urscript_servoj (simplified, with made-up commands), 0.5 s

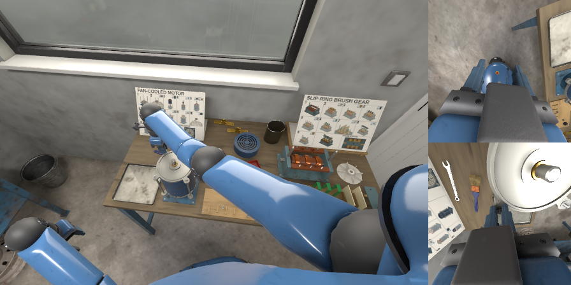R joints -30 55 35 1 -89 133, 632 100 257, 0 1 -100, -97 24 0, 12. L joints 42 -6 122 0 -107 0, 333 442 224, 13 12 -98, 67 -75 0, 58. Torso joints 835. Base. Head -13 53. Camera 103 -16 953, 59 -13 -80, -22 -98 0
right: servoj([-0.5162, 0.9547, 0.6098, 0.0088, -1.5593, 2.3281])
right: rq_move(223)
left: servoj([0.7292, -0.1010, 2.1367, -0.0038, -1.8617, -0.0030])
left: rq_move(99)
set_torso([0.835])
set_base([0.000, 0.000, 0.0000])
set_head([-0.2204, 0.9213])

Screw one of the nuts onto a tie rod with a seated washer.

right: servoj([-0.5178, 0.9447, 0.6287, 0.0078, -1.5656, 2.9551])
right: rq_move(182)
set_base([0.000, 0.000, 0.0002])
set_head([-0.2180, 0.9203])
